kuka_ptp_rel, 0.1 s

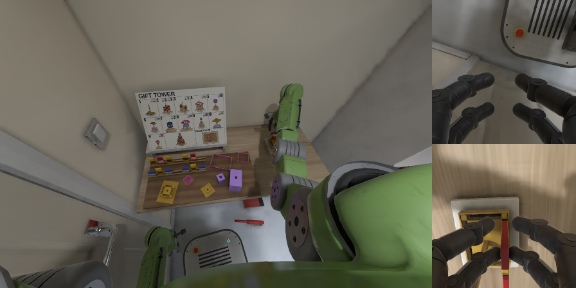R joints 30 37 25 44 128 136 106, 571 -485 958, -2 0 -100, 99 -13 -2, 16, tips 18 -16 147, 18 16 146, -18 11 147, -18 -10 147. L joints -4 -56 38 86 23 -81 38, 196 190 678, 0 0 -100, -98 -20 0, 21, tips 18 18 146, 18 -18 147, -18 -18 147, -18 18 147. Torso joints 754. Base. Head -14 53. Camera 104 -19 1592, 58 -14 -80, -24 -97 0

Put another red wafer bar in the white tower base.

R: PTP_REL {A1 0.08, A2 0.26, A3 -0.24, A4 -0.15, A5 0.16, A6 -0.24, A7 0.08}
L: GRIP(20.7)
